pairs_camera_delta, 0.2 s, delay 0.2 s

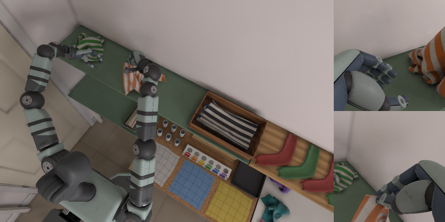R -172 -228 880, -63 9 77, 4 -99 15, 0, tips 13 36 104, 18 41 105, 3 40 105, -10 38 102. L -368 -250 1017, 58 66 48, -60 74 -30, 30, tips 12 -18 104, 18 -61 105, 3 -61 105, -11 -61 102. Base. Camera 1431, 6 -42 -91

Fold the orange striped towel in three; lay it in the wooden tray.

R: position x=-9 y=-7 z=-22 rotation rx=-5.4 ry=-7.3 rz=+12.6 thumb thumb_x=+4 thumb_y=+30 thumb_z=-17 index index_x=-3 index_y=-21 index_z=-11 middle middle_x=+1 middle_y=-9 middle_z=-6 | L: position x=-11 y=-3 z=+0 rotation rx=-2.2 ry=+0.0 rz=-1.5 grip=-1 thumb thumb_x=+0 thumb_y=+0 thumb_z=+0 index index_x=+0 index_y=+0 index_z=+0 middle middle_x=+0 middle_y=+0 middle_z=+0 ring ring_x=+0 ring_y=+0 ring_z=+0 | base forward=+0 left=+0 turn_left=+0.0
